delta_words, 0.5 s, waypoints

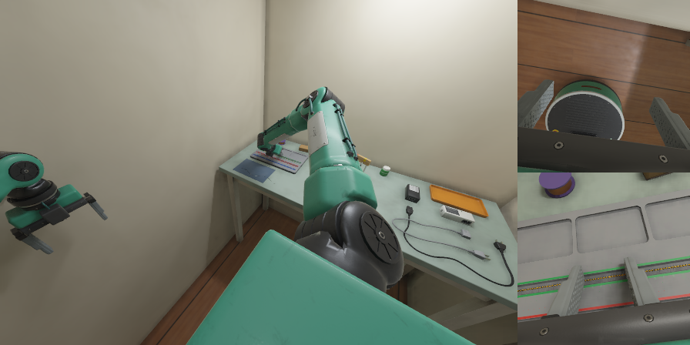R 112 557 881, 40 70 59, 83 0 -56, 46. L -489 415 264, 0 100 0, 56 0 83, 110. Camera 1385, 0 63 78, 100 0 0

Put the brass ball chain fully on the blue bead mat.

R down 8 tipleft 1 L near 1 tipaway 0
